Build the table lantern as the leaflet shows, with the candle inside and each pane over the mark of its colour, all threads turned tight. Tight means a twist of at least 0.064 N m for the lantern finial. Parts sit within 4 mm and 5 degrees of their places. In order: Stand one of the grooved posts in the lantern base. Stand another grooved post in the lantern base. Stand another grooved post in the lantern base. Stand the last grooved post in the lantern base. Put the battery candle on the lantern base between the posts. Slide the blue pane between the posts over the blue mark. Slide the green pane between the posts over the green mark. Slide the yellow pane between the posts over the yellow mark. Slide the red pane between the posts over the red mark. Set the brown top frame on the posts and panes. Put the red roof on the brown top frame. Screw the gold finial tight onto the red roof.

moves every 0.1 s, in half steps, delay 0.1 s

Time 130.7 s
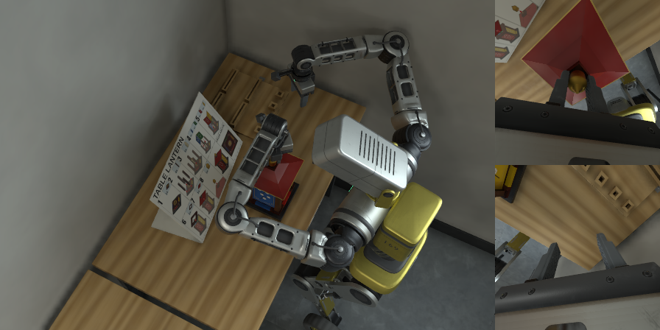C562 R536908528500600500460500592060e606858541 L512903463500600500598500522027e483863399

hold
L500502500
hold
L500502500500502500510
L500502500
L501502503502484501500
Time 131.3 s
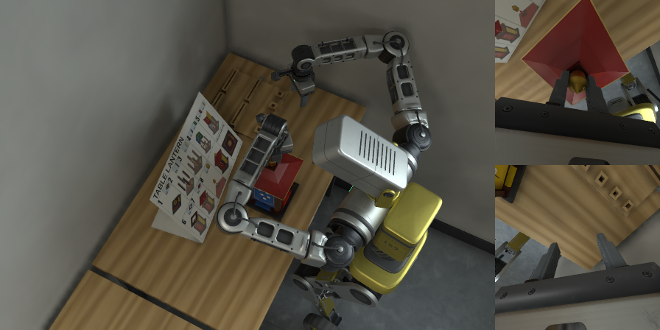C562 R536908528500600500460500592060e606858541 L512904463500600500598500521037e483863399

L501500503502454501500
L500500500500426500500e503482495
L501500498500404500500
L500500500500392500500
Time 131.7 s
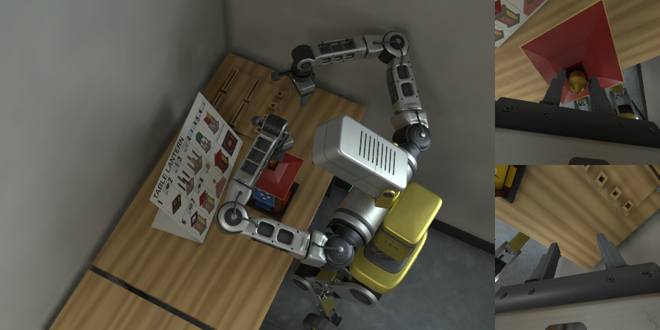C562 R536908528500600500460500592060e606858541 L512904464500600501582500557037e483860398

L500500500500390500500
L500500500500390500500
L500500500500390500500e506478496
L500500500500388500500
